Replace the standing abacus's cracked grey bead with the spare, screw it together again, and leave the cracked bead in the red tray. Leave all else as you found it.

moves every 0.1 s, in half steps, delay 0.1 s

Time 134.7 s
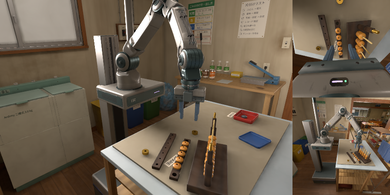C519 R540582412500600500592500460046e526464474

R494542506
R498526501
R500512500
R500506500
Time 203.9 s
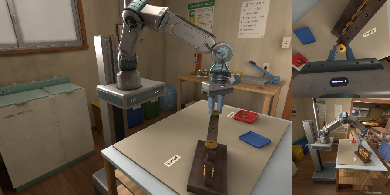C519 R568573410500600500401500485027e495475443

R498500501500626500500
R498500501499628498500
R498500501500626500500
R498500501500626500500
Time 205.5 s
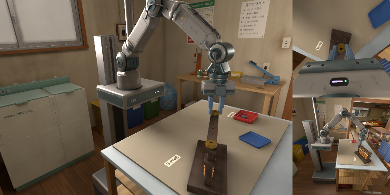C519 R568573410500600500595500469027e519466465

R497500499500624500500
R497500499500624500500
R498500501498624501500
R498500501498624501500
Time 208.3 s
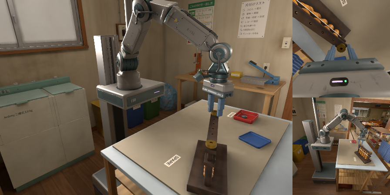C519 R568573410500600500443500582039e502470450

R500500500500378500500e468520470
R501500502500378500500
R500500500500376500500
R500500500501376502500
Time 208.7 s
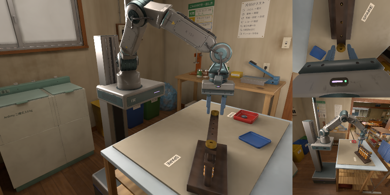C519 R568573410500600500400500507039e496474444

R500500500501392502472
R500502500500476500500
R500502500499568498500
R498502501500616500500
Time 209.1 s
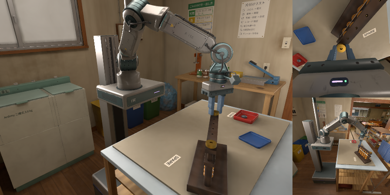C519 R568573410500600499401500486029e496475443

R498502501500624500500e522482522
R498502501500624500500
R498502501500624500500
R498500501499624498500
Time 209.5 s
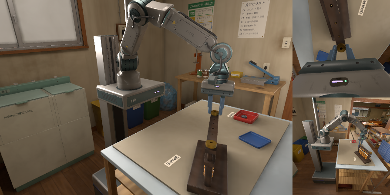C519 R568573410500600500427500569029e501471448

R500500500499624498500
R500500500500624500500
R500500500498624501500
R500500500498624501500
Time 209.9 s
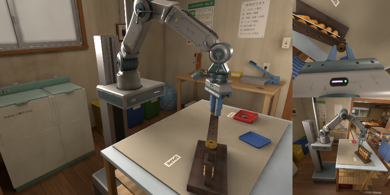C519 R568573410500600500497500600029e505469453

R500500500500624500500
R498500501500624500500
R498500501498624501500
R498500501498624501500
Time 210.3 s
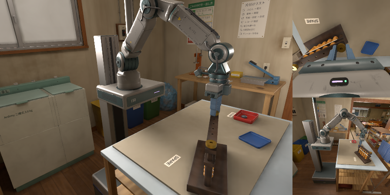C519 R568573410500600500583500555029e513466460

R498500501500624500500
R497500499500624500500e524498521
R497500499500624500500
R497500499500624500500
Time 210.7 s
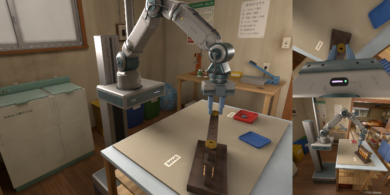C519 R568573410500600500595500469029e519466465

R498500501498624501500
R498500501498624501500
R498500501500624500500
R497500499500624500500
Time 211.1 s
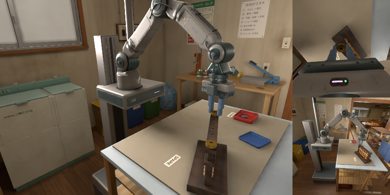C519 R568573410500600500535500406029e525466470

R497500499500616500500
R497500499498574501500
hold
R498500501500504500500
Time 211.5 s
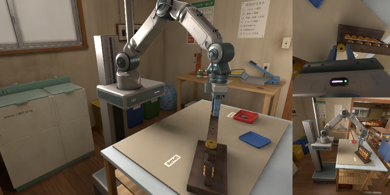C519 R568573410500600500481500402029e529467474

hold
hold
R498500501500450500510
R498500501498400501500
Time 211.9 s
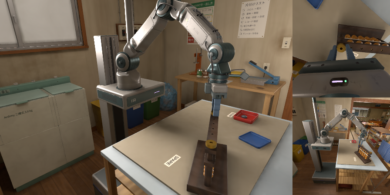C519 R568573410500600500483500402030e529467474

R497500499498376501500e465492472
R500500500500374500500
R502498499500376500500
R502498499501376502500
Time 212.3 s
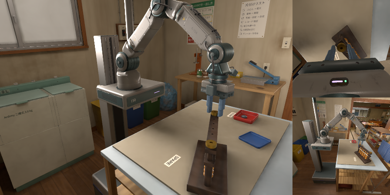C519 R567573410500600500573499432039e521466468

R501500502501376502500
R500502500500376500500
R500500500500376500500
R500500500501378502500
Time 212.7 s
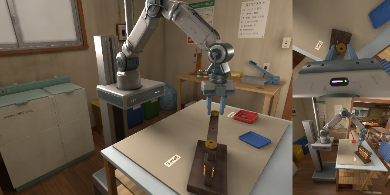C519 R568573410500600499599500515039e516466463

R500500500501378502500
R500500500502376499500
R498500501500376500500
R498500501500376500500e467510468
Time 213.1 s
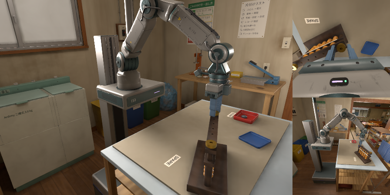C519 R568573410500600500550500586039e510467457

R500500500501376502500
R499500498501378502500
R500500500500378500500
R501500502500376500500
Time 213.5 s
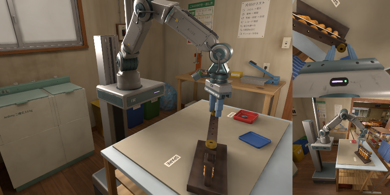C519 R568573410500600500464500593039e504469451

R500500500500376500500
R499500498500376500500
R500502500501376502500
R500500500501392502472e475524473
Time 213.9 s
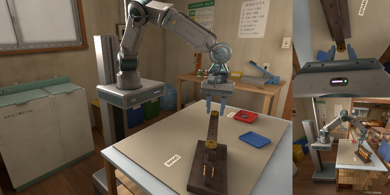C519 R568573410500600500404500530039e498473446

R500500500500476500500
R500500500499568498500
R500500500499616498500
R500500500500626500500
